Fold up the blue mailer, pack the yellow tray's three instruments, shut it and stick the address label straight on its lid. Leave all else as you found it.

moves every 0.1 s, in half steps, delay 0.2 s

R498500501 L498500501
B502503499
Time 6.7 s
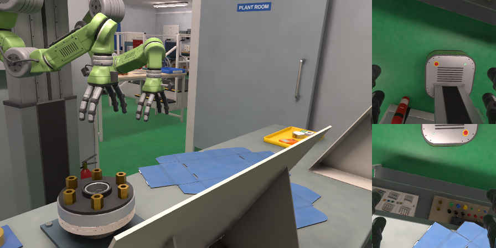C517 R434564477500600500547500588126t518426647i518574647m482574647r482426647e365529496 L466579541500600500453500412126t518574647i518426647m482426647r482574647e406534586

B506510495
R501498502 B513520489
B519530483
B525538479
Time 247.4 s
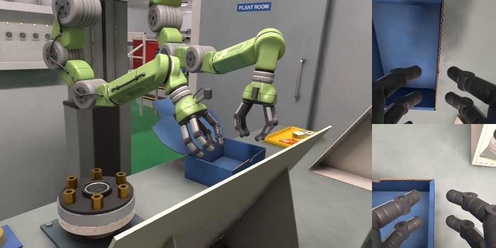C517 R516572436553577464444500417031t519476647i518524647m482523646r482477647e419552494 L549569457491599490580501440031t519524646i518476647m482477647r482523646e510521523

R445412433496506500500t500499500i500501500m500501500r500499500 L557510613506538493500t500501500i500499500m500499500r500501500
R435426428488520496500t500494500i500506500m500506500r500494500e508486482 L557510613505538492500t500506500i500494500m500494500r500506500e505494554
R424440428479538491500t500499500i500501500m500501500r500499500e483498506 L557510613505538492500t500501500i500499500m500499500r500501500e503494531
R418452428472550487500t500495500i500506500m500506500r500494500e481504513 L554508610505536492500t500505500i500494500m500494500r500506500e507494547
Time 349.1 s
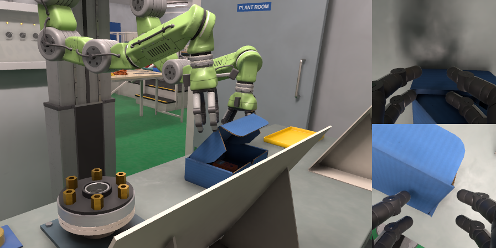C517 R515558441517599498481501402058t519463646i518537647m482537647r482463647e437519472 L545582490496600493581500441030t518523646i518477647m482464651r482524647e489535542

R513494501504548500500t500498500i500503500m500503500r500497500 Lm500516496
R514496503504550500500t500495500i500506500m500506500r500494500 Lm500510497
R515496501504550500500t500498500i500503500m500503500r500497500 Lm500511497r500498499
R517496500504550500500t500493501i500506500m500506500r500494500 Lm500506498
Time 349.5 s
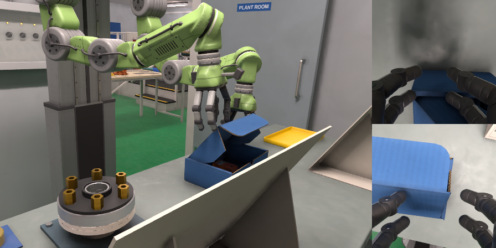C517 R518557440515599496448504415067t519458646i518541647m482541647r482459647e441519472 L544582490496600494581499441030t518523646i518477647m482469649r482525647e488536542

R517496500504550500500t500497501i500502500m500502500r500498500 Lm500507498
R517496500504550500500t500494500i500506500m500506500r500494500 Lr500498500
R515494501504548500500t500498500i500503500m500503500r500497500 Lm500506499
R515494501506548498500t500494500i500506500m500506500r500494500 Lm500506499
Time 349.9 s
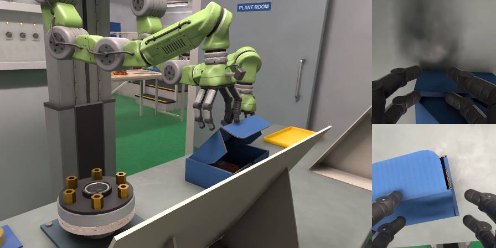C517 R522556440512599494421506439078t519453647i518546647m482547647r482454647e446517471 L544583490496600494581499441030t518523646i518477647m482475647r482523646e488536542

R515494501504550499500t500498500i500502500m500502500r500497500
R515496501504550500500t500494500i500506500m500506500r500494500 Lm500501500
R515496501504550500500t500499500i500502500m500502500r500498500 Lm500498500
R515494501506550500500t500494500i500507500m500507500r500494500 Lm500497501
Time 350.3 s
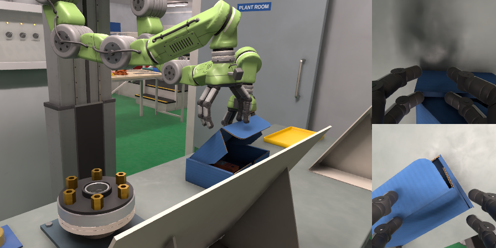C517 R526555440510599494405508471088t519448647i518551647m482551647r482448647e450516470 L544582490496600494581499441030t518523646i518477647m482480646r482522647e488536542

R515494501504550500500t500499500i500502500m500502500r500498500
R515494501504550500500t500494500i500506500m500506500r500493500
R513494501504548500500t500499500i500502500m500502500r500498500 Lm500498500
R513494501504548499500t500493500i500507500m500507500r500493500 Lm500497500
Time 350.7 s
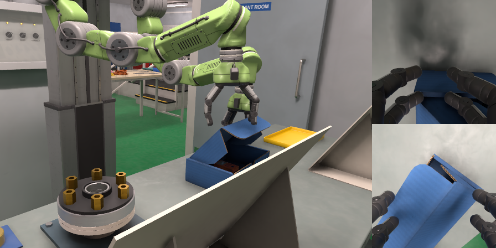C517 R529554440507600494400507507098t519443647i518557647m482557647r482444647e455513469 L545582490496600494581499441030t518523646i518477647m482479646r482522647e488536542

R515494501504550499500t500498499i500502499m500502499r500498499 Lr500501500
R515494501504548500500t500493499i500506499m500506499r500494499 Lm500498501
R513494500504542500500m500505500 Lm500498501
R506496500504526499500i500504500r500496500
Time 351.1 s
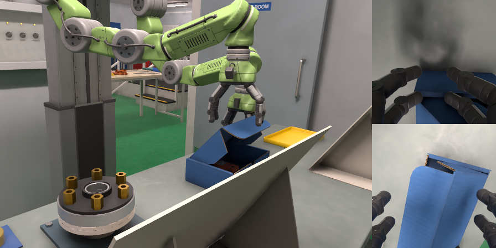C517 R533554440505600495409507541108t519438647i518562647m482562647r482438647e459511468 L544582490496600494581499441030t518523646i518477647m482477646r482522647e488536542

Ri500502500
hold
R496498501500500500500
hold
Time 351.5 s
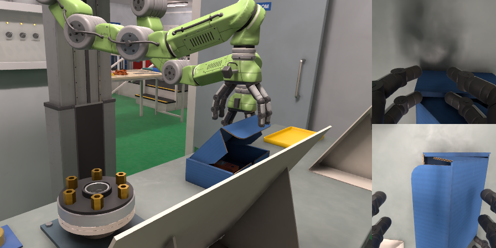C517 R535553440504600497419505559117t519433646i518566647m482567647r482434646e462509467 L544582490496600494581499441030t518523646i518477647m482477646r482523647e488536542

R498500501t500503500i500498500m500498500r500502500 L499500498
R499506498t500506501i500494501m500495501r500506501 L504498492497502503500
R499514496500502500500t500502500i500498500m500499500r500502500 L510496486493504505500
R498518494t500502501i500497501m500497501r500503501 L513500484493504505500
R500520494t500499500i500501500m500500499r500499500 L512506487493502505500m500501500
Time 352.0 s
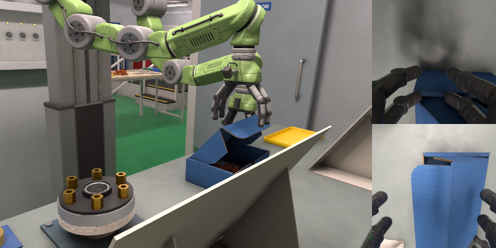C517 R535554440504600497419505559112t519436646i518564647m482565647r482436647e462509467 L545582489495600493580500440030t518523646i518477647m482476647r482523647e489535542

R500518494499502498500 L504516492
R499522496 L497524499m500503500
R497530497 L496526501m500505500
R499542496t500501500i500499500m500499500r500501500
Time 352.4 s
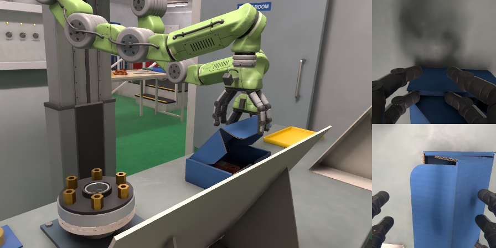C517 R536558439504600497420505560111t519437647i518563647m482563647r482437647e462511467 L547583487491599489579500439030t518523646i518477647m482473647r482523646e493534540

R501548497t500504501i500495501m500493502r500505501 Lm500506501
R502550499t500502500i500499500m500498501r500501500
R500546500t500502500i500497500m500496500r500502500 Lm500507501
R497540499t500505500i500492501m500491501r500507501 Lm500508501r500500501
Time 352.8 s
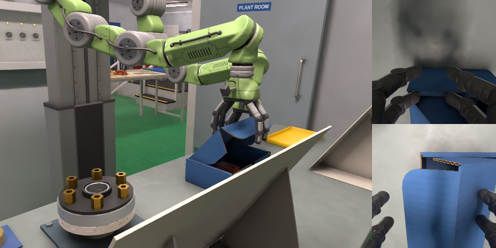C517 R535565439504600497420505560109t519438647i518563647m482562647r482438647e461514467 L547583487491599488579500439030t518523646i518477647m482474646r482523646e493534540

R497524499 Lm500509501
R496514501t500505501i500492501m500492501r500508501 Lm500510501
R496506501t500505500i500493500m500493500r500507500
R494504502 Lm500511501
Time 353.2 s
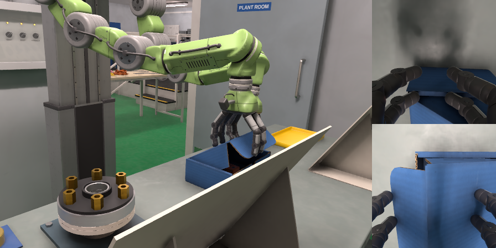C517 R535572439504600497420505560098t519443647i518557648m482555648r482443648e460516467 L547583486491599488579500439030t518523646i518477647m482473646r482523646e493534540

R494502502t500504500i500494500m500494500r500506500 Lr500500501
R496500501t500504500i500494500m500494500r500507500 Lm500512500
R497502503t500505500i500494500m500494500r500507500 Lm500512500r500499501
R497502503t500505500i500494500m500494500r500508500 Lm500513500
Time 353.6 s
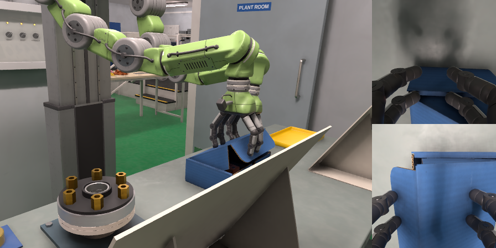C517 R534573440504600497420505560087t519448647i518551647m482550647r482448648e459518468 L547583487490599488579500439030t518523646i518477647m482474647r482523647e494534540

R497500503t500505499i500494499m500494499r500508499
R496500501t500505499i500494499m500493499r500508499 Lm500514499
R494502502t500506499i500494499m500493499r500509499 Lm500514499
R495502504t500506500i500494500m500493500r500509500 Lm500515498
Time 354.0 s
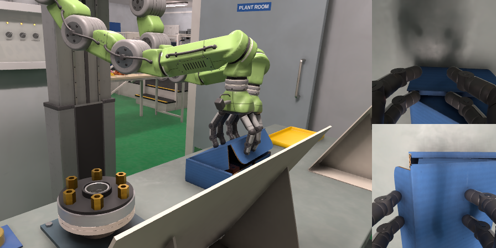C517 R533572441505600497421506560076t519453647i518545647m482544647r482453647e458519468 L547583487490599488579500439030t518523646i518477647m482474647r482523647e494534540

R495502504t500508500i500493500m500493500r500511500
R497502503t500508500i500493500m500493500r500511499 Lm500516498
R496502501t500508499i500493499m500492499r500511498
R494502502t500508499i500491499m500490499r500512498
